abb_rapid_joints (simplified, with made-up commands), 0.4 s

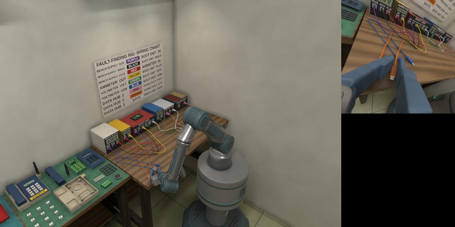R joints -85 37 117 -60 78 -34, 271 374 30, 82 -41 -40, -39 -91 15, 11. Torso joints 23. Base. Camera -512 1146 1087, 56 -66 -51, -77 -64 -1
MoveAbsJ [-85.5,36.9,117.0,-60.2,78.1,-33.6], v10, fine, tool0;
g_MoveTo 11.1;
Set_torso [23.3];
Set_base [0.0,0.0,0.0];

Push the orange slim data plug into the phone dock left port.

MoveAbsJ [-84.4,40.5,108.1,-57.8,81.4,-38.0], v100, fine, tool0;
g_MoveTo 8.9;
